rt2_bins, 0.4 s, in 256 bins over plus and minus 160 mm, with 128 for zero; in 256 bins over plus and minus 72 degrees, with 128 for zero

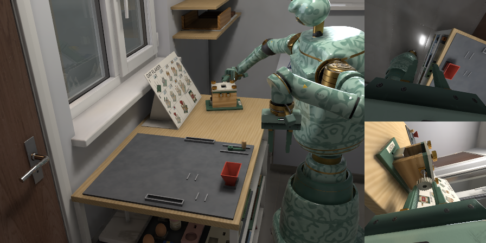R 426 -483 84, 39 92 1, 0 -1 100, 33. L 322 458 209, -1 0 -100, 99 -17 -1, 38. Base. Camera 554 1443 772, 5 -90 -43, -100 -4 -5

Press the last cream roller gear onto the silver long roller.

0 126 131 128 127 128 128 201 128 128 128 128 128 128 166 128 128 128
